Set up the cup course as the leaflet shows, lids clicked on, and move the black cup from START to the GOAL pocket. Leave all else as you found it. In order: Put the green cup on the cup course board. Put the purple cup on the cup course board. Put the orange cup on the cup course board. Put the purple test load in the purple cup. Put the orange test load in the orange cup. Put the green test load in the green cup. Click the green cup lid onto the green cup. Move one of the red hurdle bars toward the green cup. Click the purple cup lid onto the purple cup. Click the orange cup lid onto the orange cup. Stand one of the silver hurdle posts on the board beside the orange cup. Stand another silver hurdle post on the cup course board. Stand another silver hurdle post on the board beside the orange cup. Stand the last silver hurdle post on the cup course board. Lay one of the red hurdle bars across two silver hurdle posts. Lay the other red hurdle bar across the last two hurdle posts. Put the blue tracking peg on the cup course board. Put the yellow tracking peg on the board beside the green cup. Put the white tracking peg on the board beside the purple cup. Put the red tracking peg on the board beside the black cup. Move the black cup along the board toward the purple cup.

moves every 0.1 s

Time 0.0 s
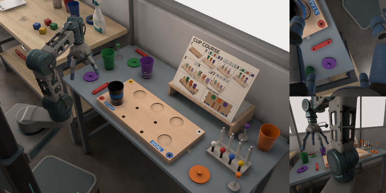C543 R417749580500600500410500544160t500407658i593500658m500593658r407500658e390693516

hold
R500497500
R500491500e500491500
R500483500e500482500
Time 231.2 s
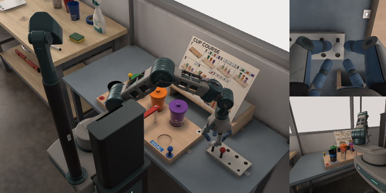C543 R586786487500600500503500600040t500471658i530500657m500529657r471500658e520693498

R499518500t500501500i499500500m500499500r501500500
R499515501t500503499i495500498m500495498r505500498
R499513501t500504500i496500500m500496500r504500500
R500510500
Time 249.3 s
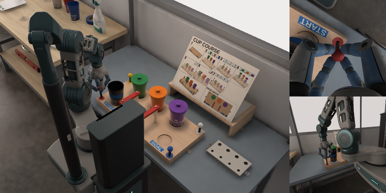C543 R437784578500600500453500588021t500480656i521500656m500520656r480500657e423673525

R499505499i482499491m502480489r517499491
R500506500i482499491m502480489r517499491
R500506500i482499491m502480489r517499491
R500506500i482499491m502480489r517499491
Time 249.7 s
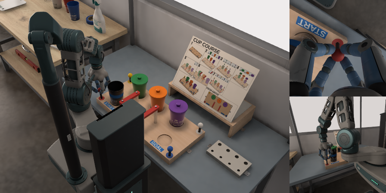C543 R436787578500600500453500588021t500480656i521500656m500520656r480500657e423673526

R500505500i482499491m502480489r517499491
R500505500i482499491m502480489r517499491
R500506500i482499491m502480489r517499491
R500506499i482499491m502480489r517499491
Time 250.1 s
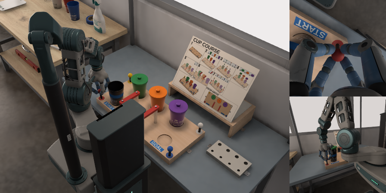C543 R436789578500600500453500588021t500480656i521500656m500520656r480500656e424673528

R500506500i482499491m502480489r517499491
R500505500i482499491m502480489r517499491e497501505
R500505500i482499491m502480489r517499491e496502505
R499505499i482499491m502480489r517499491
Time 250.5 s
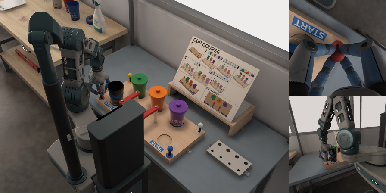C543 R437791579500600500453500588021t500480656i521500656m500520656r480500657e423673530

R500500500i482499491m502480489r518499491
R500499499i482499491m502480489r518499491
Ri482499491m502479489r518499491
Ri482499491m502479489r518499491
Ri482499491m502479489r518499491
Ri482499491m502479489r518499491
Rt500510496i483499491m502480489r517499491
Rt500505498i492499496m501490495r508499496
Rt500499500i501500500m500501500r499500500
Rt500498500i502500500m500502500r498500500
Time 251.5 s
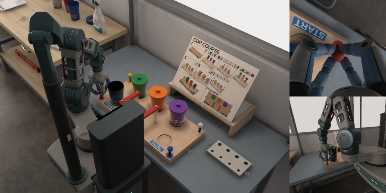C543 R437791579500600500453500588023t500479656i521500656m500521657r479500657e423674530

Rt500496500i504500500m500504500r496500500
R499500499t500494500i506500500m500506500r493500500
Rt500494501i506500501m500507500r492500500
Rr495500500
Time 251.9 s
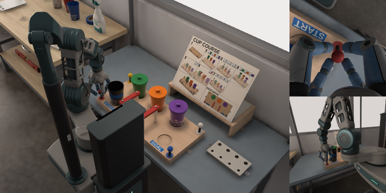C543 R436791578500600500453500588035t500473657i527500657m500527657r473500657e423674530

Rt500498501m500502501
hold
Rt500499500i501500500
hold
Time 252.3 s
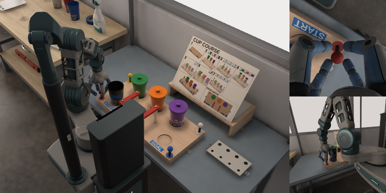C543 R436791578500600500453500588039t500471657i529500657m500529658r470500657e423674530

hold
hold
R500493500
R500486500t500494500i506500500m500506499r494500500
R500482500t500482500i518500500m500518499r482500500
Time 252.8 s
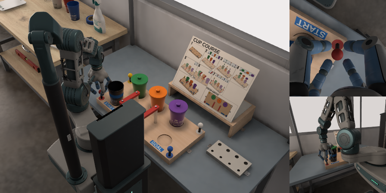C543 R436787578500600500453500588045t500467657i532500657m500532657r468500657e422673528

R500482500t500471500i529500500m500530500r471500500
R500482500t500472500i529500500m500529500r472500500
R500482499
R500482500
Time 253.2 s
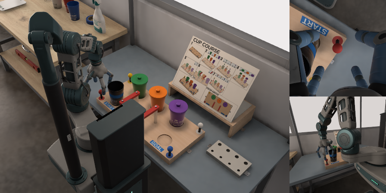C543 R436779578500600500453500588105t500437658i561500657m500561658r439500657e420672522

R500482500t500498500r496500500
R500483500
R500482500
R500482500
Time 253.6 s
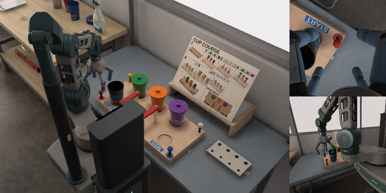C543 R436771578500600500453500588108t500436658i563500657m500563657r437500657e419672517

R501482500
R505484499
R509486498500501500500
R513492497500502500500
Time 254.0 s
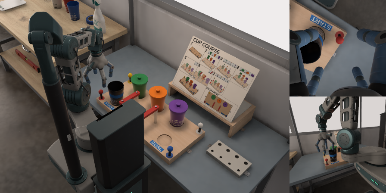C543 R439765578500600500454500589108t500436658i563500657m500563657r437500657e418672514

R515497497500503500500
R517500497499503500500
R518502496499503500500
R518503496500503500500
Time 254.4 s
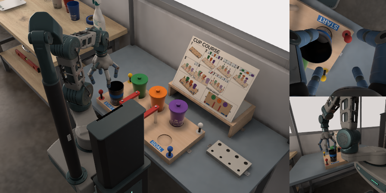C543 R446765576500600500458500591108t500436658i563500657m500563657r437500657e420672515

R517503496500503500500
R517503496500503500500
R517504496500503499500
R518504496500503499500
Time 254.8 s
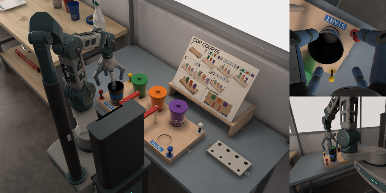C543 R454766574500600500461500592108t500436658i563500657m500563657r437500657e422672516

R517503497500502500500
R516503497500502500500
R515502497500502500500
R509501498
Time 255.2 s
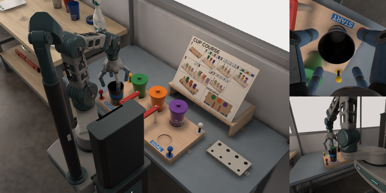C543 R460768573500600500464500593108t500436658i563500657m500563657r437500657e424672518

hold
R500500500
hold
hold
R499509500t500505500i495500500m500495500r505500500
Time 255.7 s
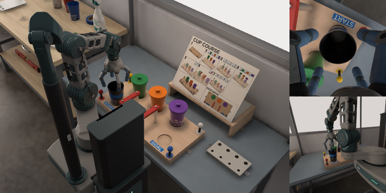C543 R460768573500600500464500593107t500437658i563500657m500563657r437500657e425672518

R499517499
R499520499t500501500i499500500m500499500r501500500
R500519500t500504500i493500500m500493500r507500500
R500515500t500505500i495500500m500495500r505500500
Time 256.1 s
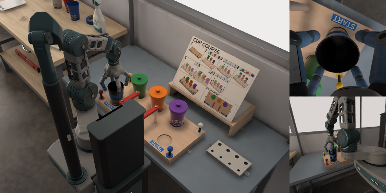C543 R460776573500600500464500593097t500441658i558500657m500558657r442500658e427672521

R500511500t500512500i488500500m500488500r512500500
R500506499t500503500i496500500m500496500r504500500
Rt500508499i486500498m500486498r514500498
Rt500512497i479500495m500479495r521500495
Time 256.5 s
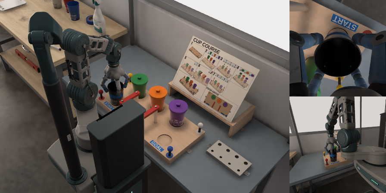C543 R460778572500600500464500593083t500449657i551500657m500551657r449500657e428672523

Rt500515497i477500495m500477495r523500495
hold
R500494500
R500483500
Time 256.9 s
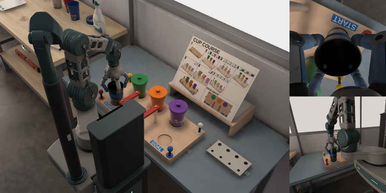C543 R460777572500600500464500593080t500451657i549500657m500549657r451500657e428672522

R501469500
R503457498
R509451496500501500500
R515450492
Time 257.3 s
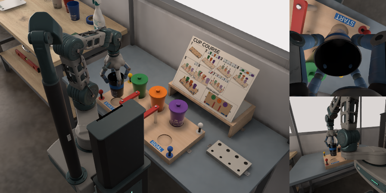C543 R463758571500600501465500594079t500451657i549500657m500549657r451500657e423673515

R522453488499501500500
R529458484499501500500
R535465479499502500500
R540473475500502501500
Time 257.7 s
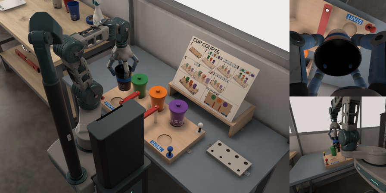C543 R475742563500600500467500594079t500451657i549500657m500549657r451500657e423674512

R542480471500502501500
R542485469499502500500
R541490467499502500500
R540494464500502500500
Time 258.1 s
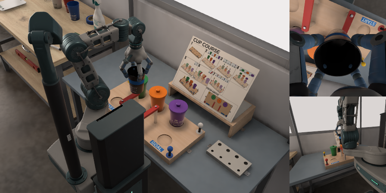C543 R492736550499600500469500595079t500451657i549500657m500549657r451500657e428674515

R540498462500502499500
R538500461499503499500
R535503460499503500500
R534506458
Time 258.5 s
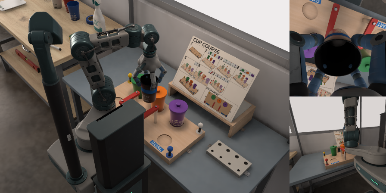C543 R508736533499600500472500596079t500451657i549500657m500549657r451500657e436674518

R532510457500502500500
R529515457500503499500
R526521459
R523527460499502499500
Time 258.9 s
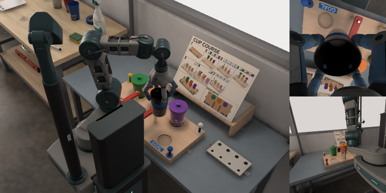C543 R520744514500600501475499597079t500451657i549500657m500549657r451500657e447673518

R519534464
R515541470499502500500
R511546478
R507549485
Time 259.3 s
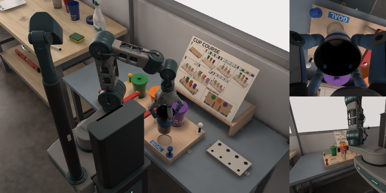C543 R526761503499600501477499597079t500451657i549500657m500549657r451500657e458672516

R504544492
R501533497
R500519499
R499508500
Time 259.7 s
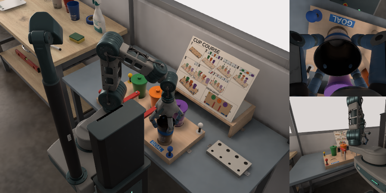C543 R526773501499600500477500597079t500451657i549500657m500549657r451500657e466672514

hold
hold
hold
R499505500
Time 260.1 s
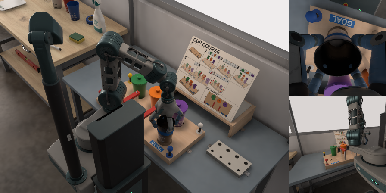C543 R526774501500600500477500597079t500451657i549500657m500549657r451500657e465672515

R499509500
R499511499
R499510500
R500506500
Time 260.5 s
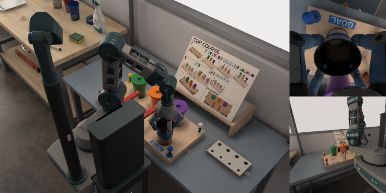C543 R526778501499600500477500597079t500451657i549500657m500549657r451500657e468672514

R500502500
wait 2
Rt500506499i489500498m500489498r511500498
Rt500501500i499500500m500501500r499500500
Rt500498500i502500500m500502500r498500500
Rt500496500i504500500m500504500r496500500
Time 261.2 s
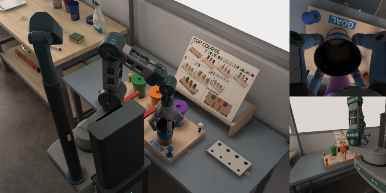C543 R526778501500600500477500597084t500449657i551500657m500552657r448500657e468672514

Rt500490500i510500500m500509500r491500500
Rt500489500i511500500m500510500r490500500
Rt500493500i507500500m500507500r493500500
Rt500498500m500503500r497500500
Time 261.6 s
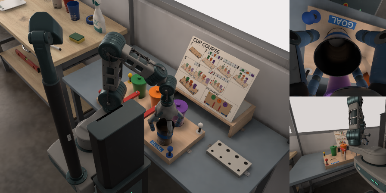C543 R526778501500600500477500597103t500439657i561500657m500561657r439500657e468672514

hold
hold
R500493500t500501500
R500486500t500495500i506500500m500506500r494500500
R500482500t500483500i518500500m500518500r482500500
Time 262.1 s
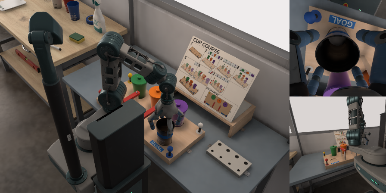C543 R526775501500600500477500597107t500437657i563500657m500563657r437500657e466672514

R500482500t500472500i529500500m500529500r471500500
R500482501t500477501i523500501m500524501r476500501
R500482501i517500500m500517500r483500500
R499482503t500493499i508500499m500508499r492500499
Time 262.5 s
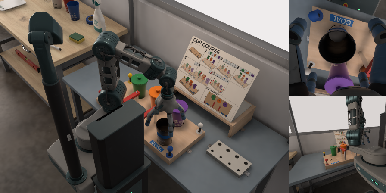C543 R526767501500600500477500597160t500410658i591500658m500591658r409500658e462672515

R498482504t500496499
R497483506i502500500
R496484507t500499500i501500500m500501500r499500500
R496484507
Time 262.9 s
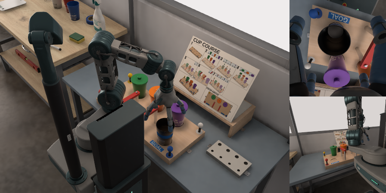C543 R524759504500600500477500597160t500406657i594500657m500593657r407500657e457672517

R496484508
R496484508
R495485508
R496485508
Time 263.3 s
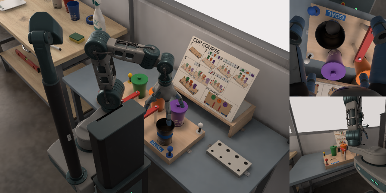C543 R523753507500600500477500597160t500407657i593500657m500594657r406500657e453673518

R496484508
R496484508
R495484508
R495484508
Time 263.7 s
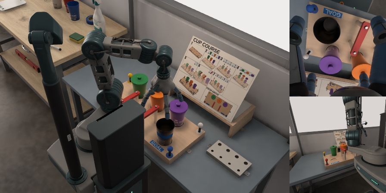C543 R521746511500600500477500597160t500407657i593500657m500594657r406500657e450673518

R496485508
R496485508
R496485508
R496484508
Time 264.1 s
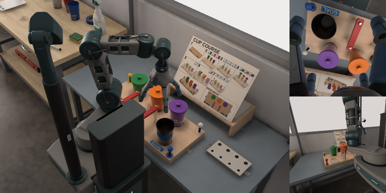C543 R519739514500600500477500597160t500407657i593500657m500594657r406500657e447673518

R496484508
R496485508
R496487507
R498493504
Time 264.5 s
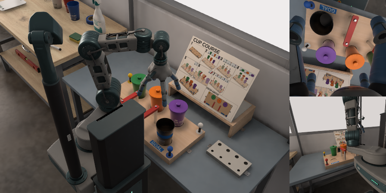C543 R518733517500600500477500597160t500407657i593500657m500594657r406500657e446674518

hold
R500500500
hold
hold
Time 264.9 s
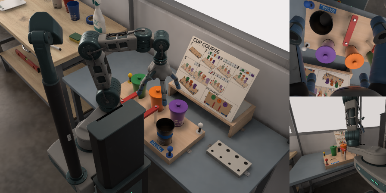C543 R517733517500600500477500597160t500407657i593500657m500594657r406500657e446674518

hold
hold
hold
hold
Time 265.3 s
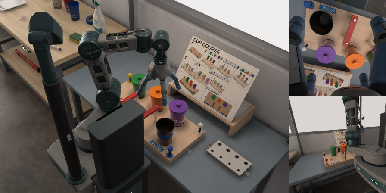C543 R518733517500600500477500597160t500407657i593500657m500594657r406500657e446674518

done
